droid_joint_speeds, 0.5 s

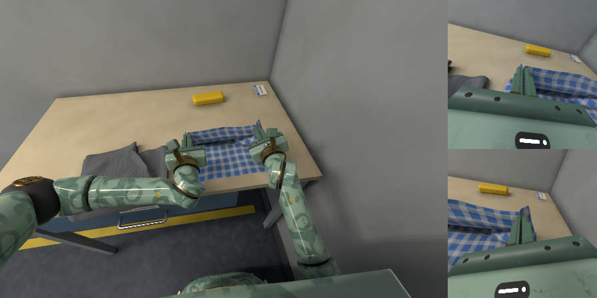R joints 6 0 -12 115 153 40 162, 566 -170 890, 98 4 -20, 12 -92 37, 2. L joints 65 25 -98 109 10 -111 135, 551 76 895, 98 6 -18, 6 -100 0, 2. Torso joints 289. Base. Head -6 52. Camera 161 -8 1318, 62 -6 -78, -10 -100 0

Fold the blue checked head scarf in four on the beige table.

[-0.19, -0.02, 0.01, 0.19, 0.01, 0.28, -0.03, 1.00, -0.14, 0.01, 0.04, 0.16, 0.20, -0.16, 0.00, 1.00, -0.001, 0.000, 0.000, 0.000, 0.00, 0.00]
